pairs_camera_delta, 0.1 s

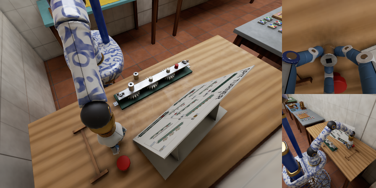R -102 194 545, 4 57 82, 96 21 -20, 24, tips 0 -20 147, 17 10 147, -18 10 147. Base. Camera 1423, -5 -57 -82

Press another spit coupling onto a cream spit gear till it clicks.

position x=+0 y=+0 z=+0 grip=-16 thumb thumb_x=+0 thumb_y=+8 thumb_z=-3 index index_x=-8 index_y=-5 index_z=-4 middle middle_x=+9 middle_y=-4 middle_z=-3 | base forward=+0 left=+0 turn_left=+0.0
